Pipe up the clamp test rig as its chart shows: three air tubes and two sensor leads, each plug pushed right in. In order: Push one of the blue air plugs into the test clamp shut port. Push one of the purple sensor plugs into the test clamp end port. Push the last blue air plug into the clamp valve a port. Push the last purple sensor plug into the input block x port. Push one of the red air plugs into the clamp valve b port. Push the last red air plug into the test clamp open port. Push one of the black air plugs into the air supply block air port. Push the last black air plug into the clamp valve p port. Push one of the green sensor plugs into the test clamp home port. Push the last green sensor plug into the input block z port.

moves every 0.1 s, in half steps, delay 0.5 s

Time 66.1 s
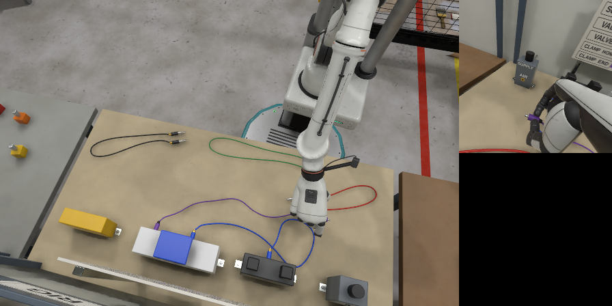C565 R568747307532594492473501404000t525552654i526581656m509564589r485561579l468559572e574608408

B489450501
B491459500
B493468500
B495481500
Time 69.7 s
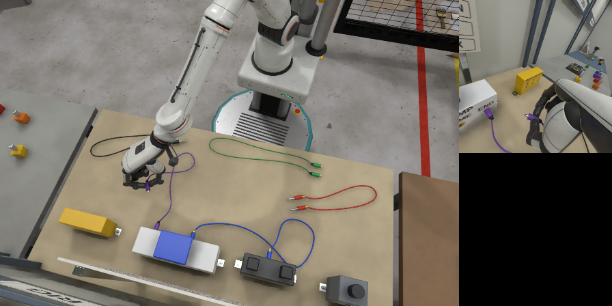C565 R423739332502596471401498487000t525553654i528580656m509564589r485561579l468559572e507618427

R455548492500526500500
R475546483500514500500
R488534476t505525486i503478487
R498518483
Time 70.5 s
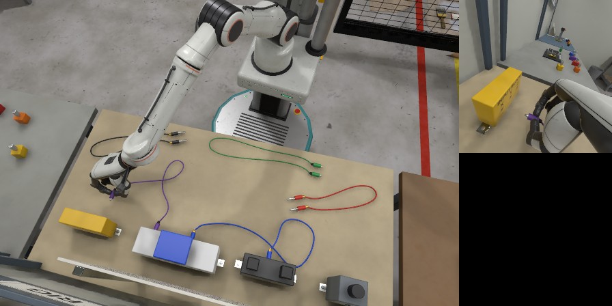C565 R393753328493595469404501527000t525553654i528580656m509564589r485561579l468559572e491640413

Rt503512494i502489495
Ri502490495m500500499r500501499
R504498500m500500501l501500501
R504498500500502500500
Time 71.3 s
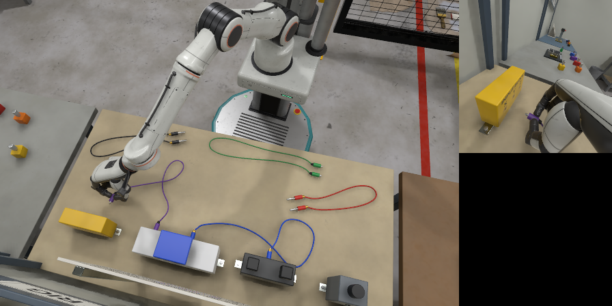C565 R393755327492595469404500527000t527553654i526581657m509565587r486562578l468560571e490643411

R500500487504498500500
R500502470510496498500
R497502458508496497500
R494500456t501514493i502486493
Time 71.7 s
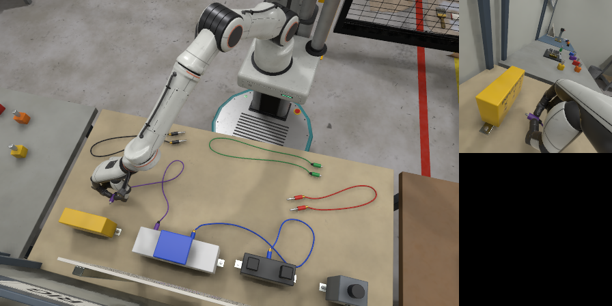C565 R393755327491595469404500527000t527553654i526581657m509564589r486561579l468559572e490643410

R494498461t501516492i503484491
R494496468t502519490i504482489
R497496476t502521489i504480488
R499496484499498502500t503523487i505478486
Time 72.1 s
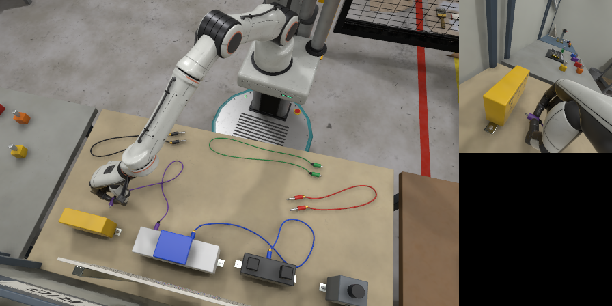C565 R393756322493596474403500526000t527553654i526581657m509564589r486561579l468559572e490647408

R502496488t503520489i503480488
R503494486t503523487i504478486
R501496485t504524486i505477486
R500496482
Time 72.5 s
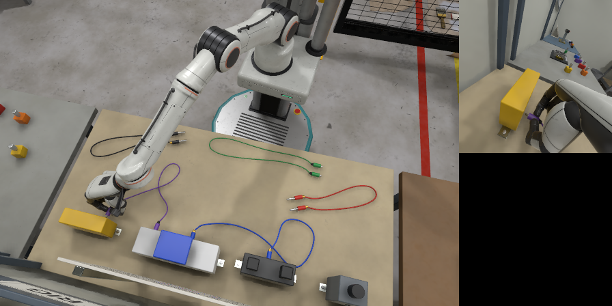C565 R391756314494596474403500525000t527553654i527581657m509564589r486561579l468559572e488656403

hold
hold
hold
R505496498t503518490i503482490
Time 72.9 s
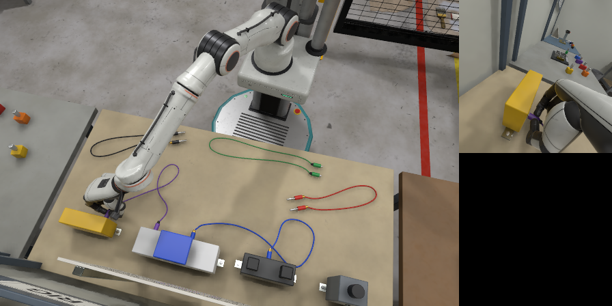C565 R391755312493596474403500525000t526554654i526581656m509564589r486561579l468559572e488658402

R507496504t501506497i501493497
Rt500499500i500500501
Ri500501500
Rt499498500i500501499
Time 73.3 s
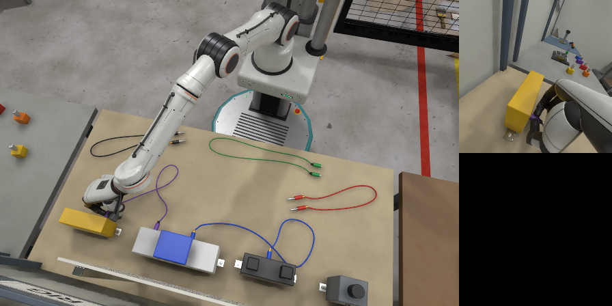C565 R390755311493596474403500525000t525554654i526581656m509564589r486561579l468559572e488660402

Rt500497500i500501499
Rt500494500i500504499m500499503r500499502l500499502
R503496504t499491500i499507499m500499508l502496504
R504488518i499507499m500497510r500497509l501499506
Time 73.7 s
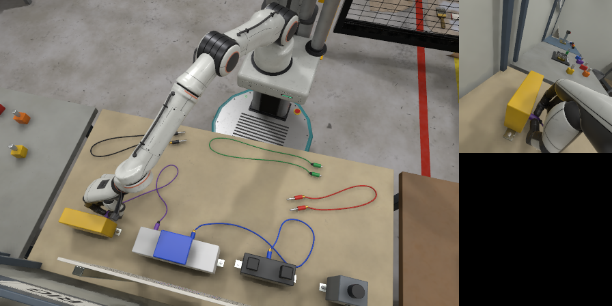C565 R391755311493596474403500525000t526553654i525583658m509564589r486561579l468559572e488658402

R508476536i499504500m500498510r500498506l502497505
R512466556i500500501m499500508r500496506l501499508
R514466564i500499500m499501506r500498505
R513474557i500499500m500501503
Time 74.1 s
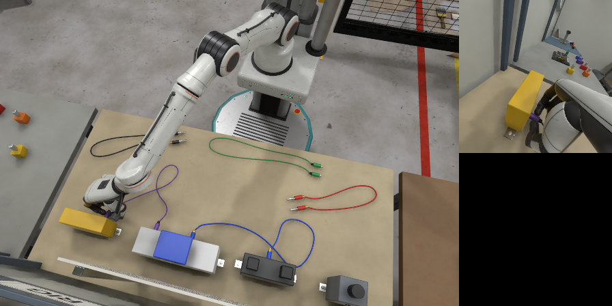C565 R391755311493596474403500525005t526548654i525587657m509563590r486560580l468559573e488658402

R513482540t500500501r500500503l500500502
R507490522r500501502
R503496508m500500501r500501502
R501498503r500501502
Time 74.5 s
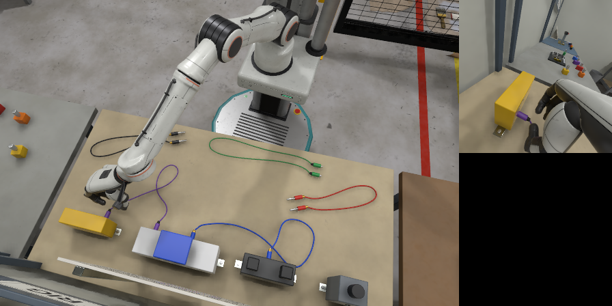C565 R393750320493596474403499525013t524542654i524592657m509561603r486556588l470555581e490649406

hold
hold
hold
B499504500
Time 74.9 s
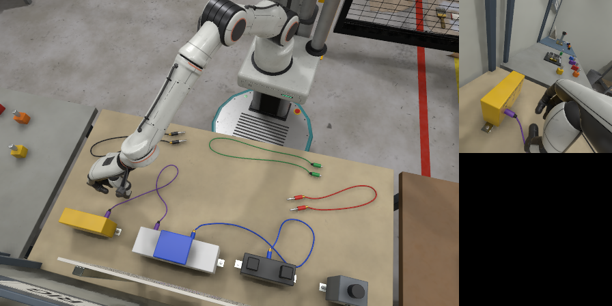C565 R395747327493596474403500524013t524542655i524592657m509562605r486556592l469555584e492640412

B498516500
B496532500
B495544500
B494550500
B494547500
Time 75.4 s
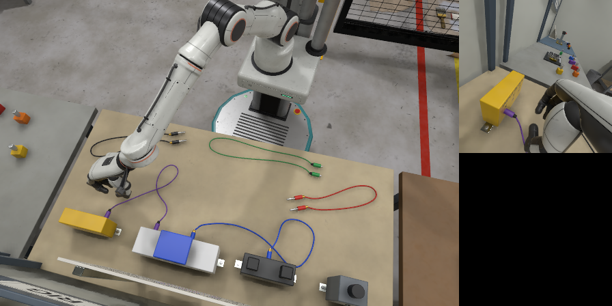C565 R395747327493596474403500525013t524542655i524592657m509561605r486557594l470555584e492640412

B495540500
B497526500
B499511500
hold
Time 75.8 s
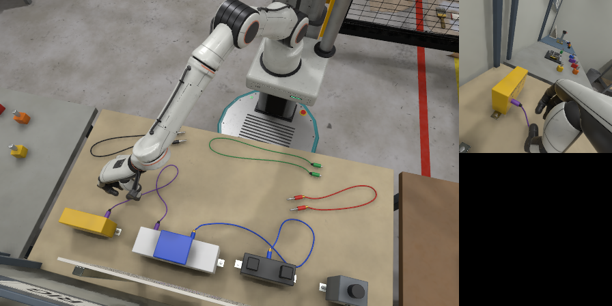C565 R407747324494596474403500524013t524542655i524592657m509561605r486557594l470555584e504640409

hold
hold
hold
R524498501500504500500
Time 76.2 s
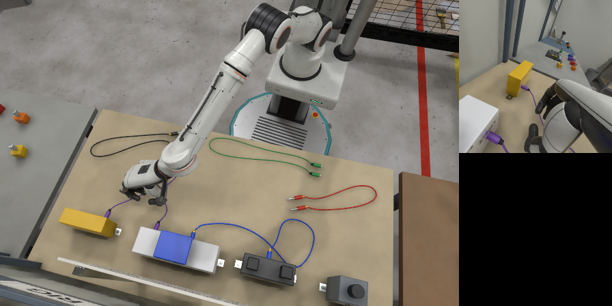C565 R424747320493596474403499525013t524542655i524592657m509561605r486557594l470555584e521640405

R550500504497510501500
R578500502497516501500
R594500502497520501500
R607500502497522501500
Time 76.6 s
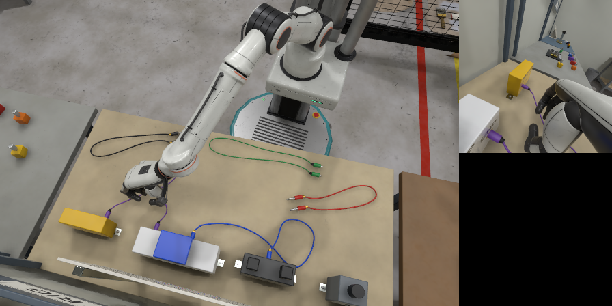C565 R424747320493596474403500525013t524542655i524592657m509561605r486557594l470555584e521640405

R609502503497522501500
R612502502498522499500
R609502503500522500500
R611504504500522500500
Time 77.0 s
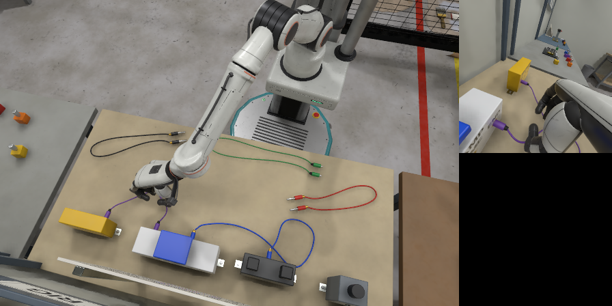C565 R433747320491596473405500531013t524542655i524592657m509561605r486557594l470555584e526636405

R611504504498522499500
R612502502498522499500
R612502502498524499500
R612502502498524499500
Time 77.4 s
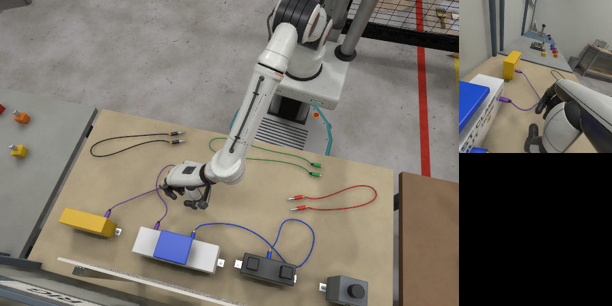C565 R456747320485595472412500547013t524542655i524592657m509561605r486557594l470555584e538630403

R611504504498522499500
R609504503500522500500
R610504501500522500500
R613504500497522501500
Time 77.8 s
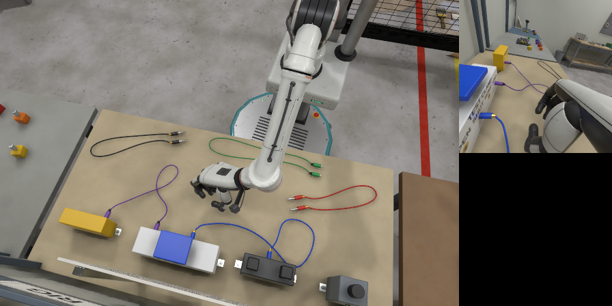C565 R480748321479594473421499561013t524542655i524592657m509561605r486557594l470555584e549628401

R612502502497522501500
R609502503498522499500
R612504502500522500500
R610504501500522500500
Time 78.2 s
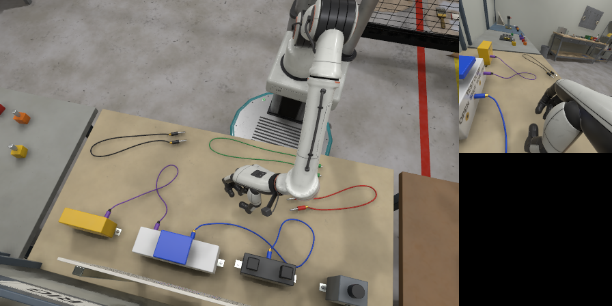C565 R503748321472593476433499574013t524542655i524592657m509561605r486557594l470555584e559629398

R610502501497524501500
R609502503497524501500
R607504502500522500500
R603510502500522500500
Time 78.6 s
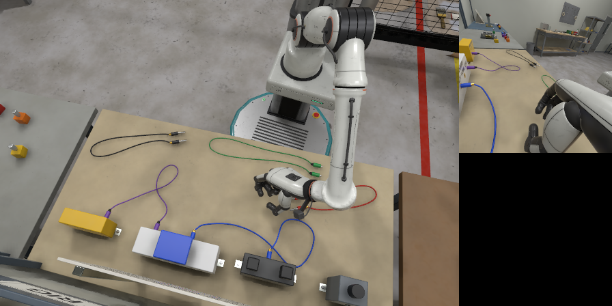C565 R527749321466592479447500585013t524542655i524592657m509561605r486557594l470555584e569632394

R592518501499522502500
R555530499497518501500
R520536497498512499500
R503526499
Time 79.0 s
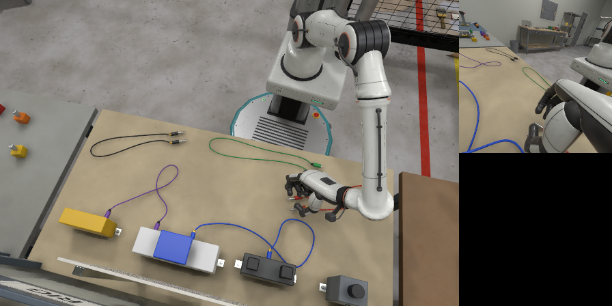C565 R551749321461591484463500593013t524542655i524592657m509561605r486557594l470555584e579639390

hold
hold
hold
hold
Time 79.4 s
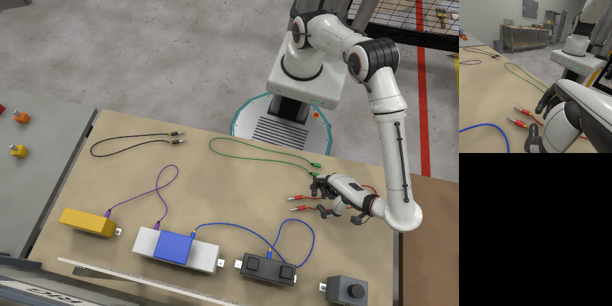C565 R569753321456589490478500597013t524542655i524592657m509561605r486557594l470555584e587649385

hold
R496498503
hold
R496498503
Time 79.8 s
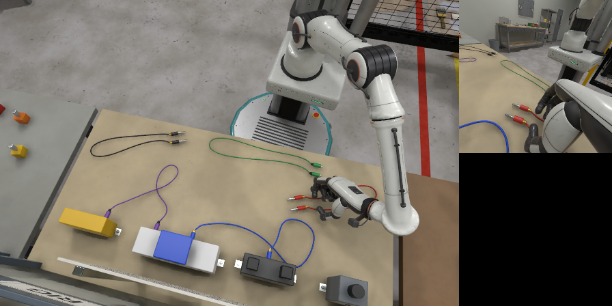C565 R570756321456589491480500598013t524542655i524592657m509561605r486557594l470555584e587651383

hold
hold
hold
R491500500500494500500
R482502495500486500500
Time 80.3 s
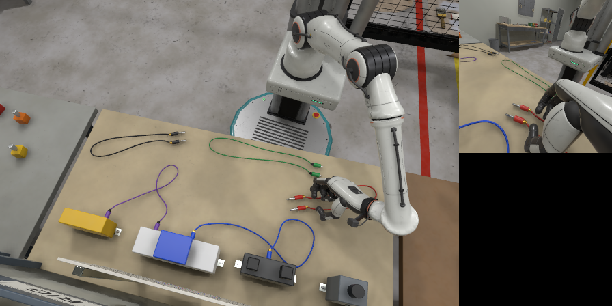C565 R569756321457590491480500598013t524542655i524592657m509561605r486557594l470555584e587651383

R477504492500482500500
R474504489500480500500
R474506489500480500500
R476508490498482499500
R482514495498488499500
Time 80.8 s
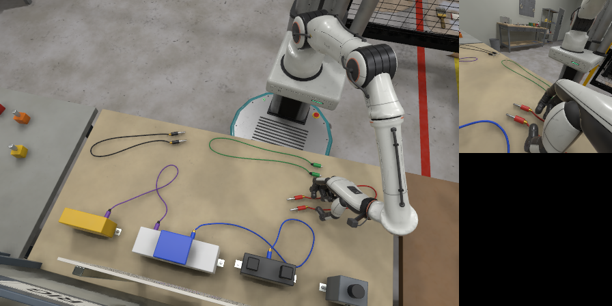C565 R569756321457590490478500598013t524542655i524592657m509561605r486557594l470555584e586651383

R490518497
R497518492
R503512486
R506508485
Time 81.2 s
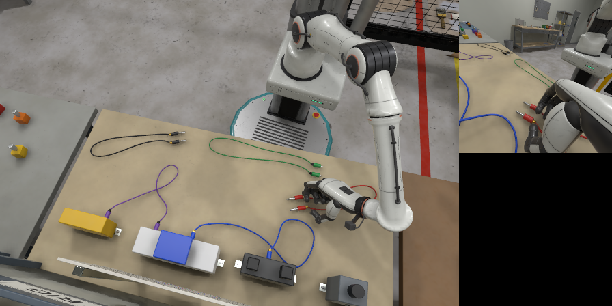C565 R563758318459590485464500593013t524542655i524592657m509561605r486557594l470555584e586649384

R508508484
R507508486
R504510488
R501506494
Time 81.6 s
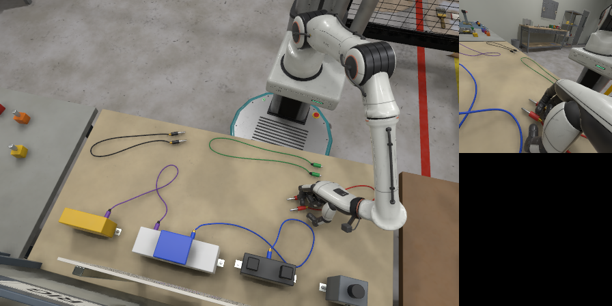C565 R561762316460590482459500591013t524542655i524592657m509561605r486557594l470555584e585650384

Rt500499500
Rt500501501i500498501
Rt500503501i501496501
Ri500496501
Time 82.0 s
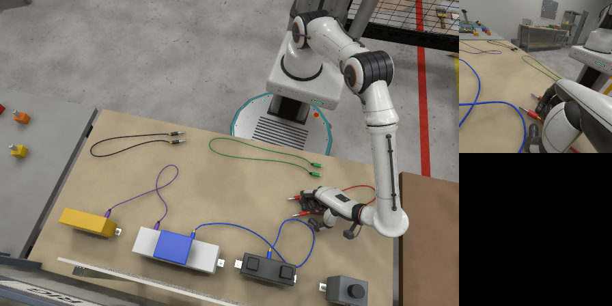C565 R563764312460590482460500591013t524542655i524592657m509561605r486557594l470555584e586655381

R498504504t499503500i500496500
Rt499502500i500496500
Rt499502500i500496501
Rt499502501i500496501
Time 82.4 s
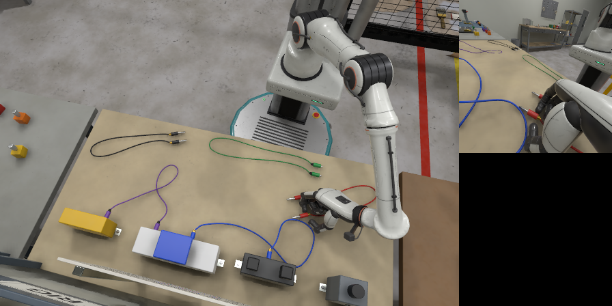C565 R563765311460590482459500591011t525544654i525591656m509561605r486557594l470555584e586656381

Rt499503501i500496501
Rt499503500i500495500
Rt499499500i500499500
Rt500501499i501498499m500500499r500500499
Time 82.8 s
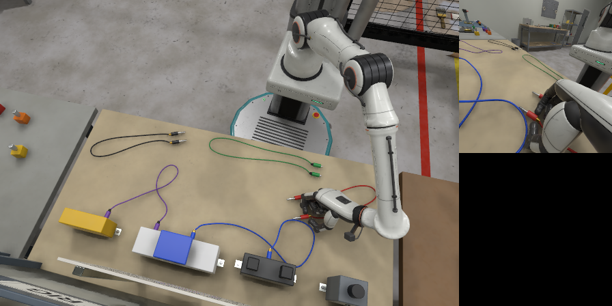C565 R563765310460590482459501591005t525547654i525586656m509561605r486557594l470555584e586656381

Rt500504498i501496498m500500496r500500496l501501497
Rt500506498i501495498m500499495l501501496
Rm500500495r500500496
Rt500506498i501494498m500500495r500500496l501501496
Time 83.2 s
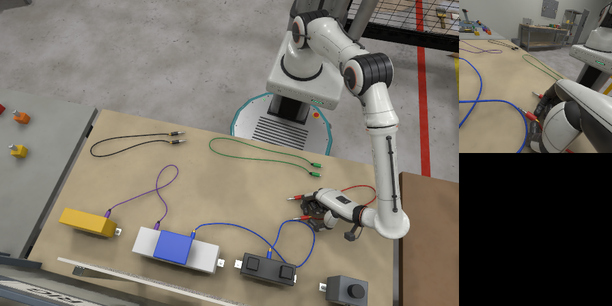C565 R563765311460590482459501591001t525549655i526582657m509561605r486557594l470555584e586656381

Rm500500495r500500496
Rm500500496r500501496l501501497
Rt500504499i500496498r500500498l500500498
Rt500501499i500499499m500500501r500500501l500500501
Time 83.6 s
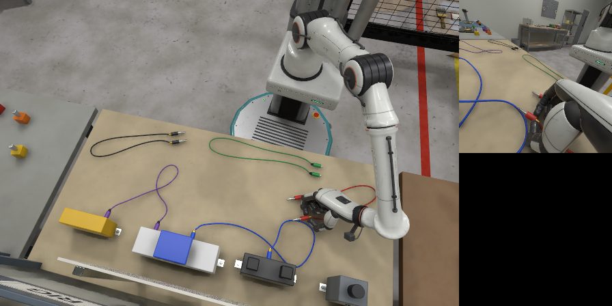C565 R563765311460590482459500591000t525550654i526581656m509561602r486557591l470556582e586656381

R498502504t500499500i500501500m500500503
Rt500498500r500500502
Rt500498500i500502500
Rt500497500i500503500
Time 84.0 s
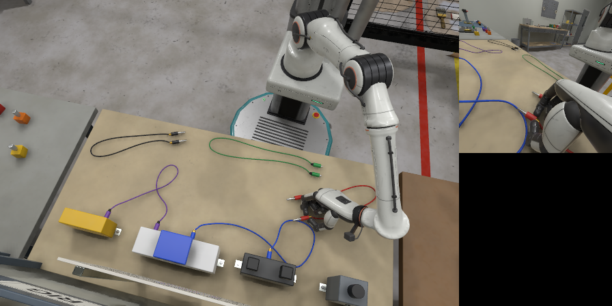C565 R563765311460590482459500591000t525550654i526581656m509561596r486557586l470557577e586656381

R498500504t500494501i499508500m500500501r500500501l500499501
Rt499491502i498511501m500500503r500500503l500499502
Rt499491502i498510501m500500506l500498504
Rt498492502i498508502r499500503
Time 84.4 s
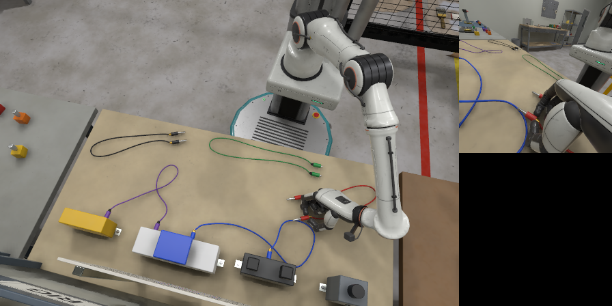C565 R563765311460590482459500591001t525549653i526581656m509561598r487557587l470557578e586656381

Rm500501504r499500503l500500503
hold
R500502504t499500501i499501501r500500502l501500502
R500500504t500505500i500499500
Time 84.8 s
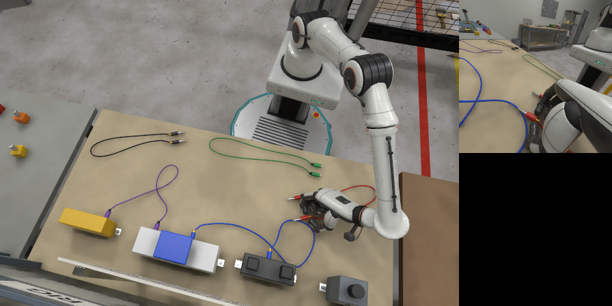C565 R563765311460590482459500591009t525544654i526588655m509561599r487557588l470556579e586656381

R500498504t500508499i500496499m500500497r500501498l501500498
R503484508500502500500t501509497i501494498m500499495r500500496l501500496
R507468513500506500500t501507498r500500496
R518456525500514500500m500500495r500500496l501501496
R526452536500520500500t499494502i499502502m499501505r500500504l500500504
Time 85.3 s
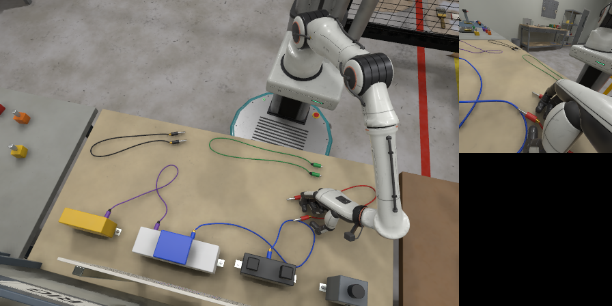C565 R563764311460590482459501591018t524538655i524594656m509562605r486557593l470555584e586656381

R528458542500522500500t499493502i499503502m499502505r500500503l500500503
R524472540503522499500
R508500527503516499500m500500502r500500502l500500502
R494520511
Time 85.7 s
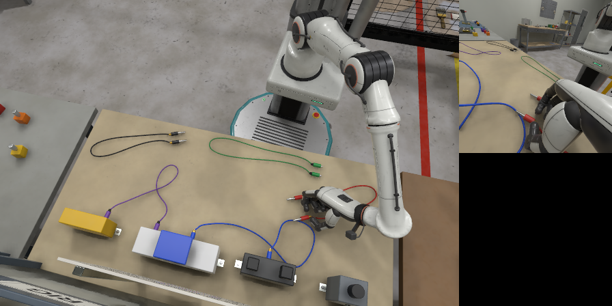C565 R564761312460590483461500592006t525548653i525589655m509561600r486557590l470555581e586654382

R491518504l500500501
R496504503500502500500
hold
hold
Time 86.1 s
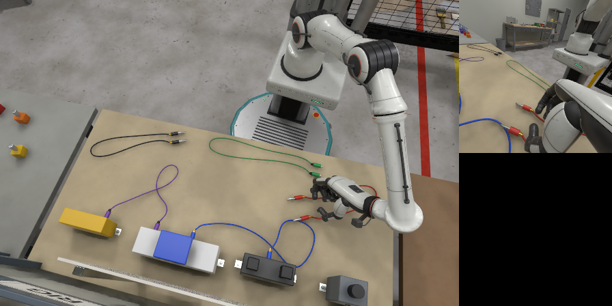C565 R570753320458590489475500597013t524542655i524592656m509563604r486557592l470555583e587649385

R490502493500492500500
R483506484500484500500
R480508478498480499500
R476508476498478499500
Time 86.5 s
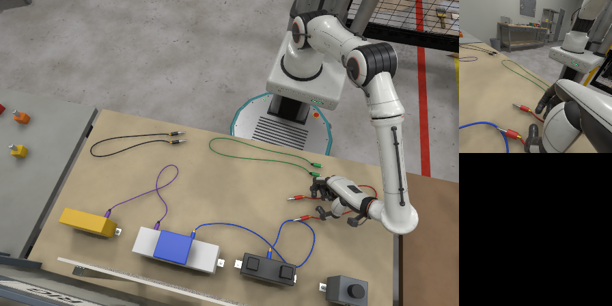C565 R569756321457590491479500598014t524542655i524592657m509562605r486557594l470555585e587650384

R475508475500476500500
R476510476500478500500
R481518481499482502500
R486524488497490501500
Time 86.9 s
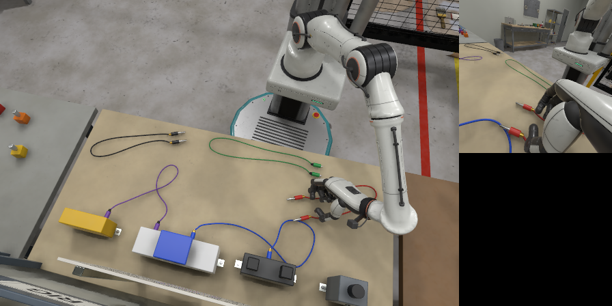C565 R568757319458590489473500596014t524542655i524592657m509562605r486557594l470555585e586651384

R491526495498496499500
R494520499
R497510501
hold
